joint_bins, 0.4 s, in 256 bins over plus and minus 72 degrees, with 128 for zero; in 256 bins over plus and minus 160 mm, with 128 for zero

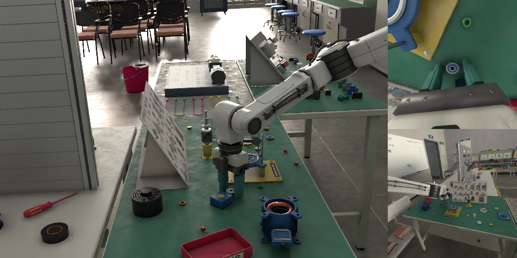R joints 43 64 -100 71 67 -73 -6, 909 -105 749, 0 0 -100, -64 77 0, 50. Torso joints 455. Base. Camera 1008 1014 1369, 0 -93 -36, -100 2 -5

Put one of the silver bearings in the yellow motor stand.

128 128 128 129 128 127 128 27 128 128 128 128
